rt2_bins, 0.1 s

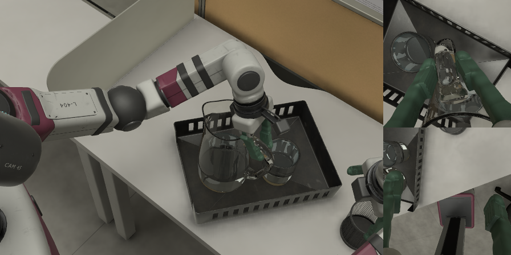R 611 -141 329, 15 18 -97, -34 -91 -22, 100. L 573 97 199, 14 -29 -95, -90 -44 0, 22. Camera 152 -334 1106, 29 49 -82, 88 -48 2

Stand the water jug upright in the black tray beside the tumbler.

0 128 128 128 128 128 128 0 128 128 128 128 128 128 128
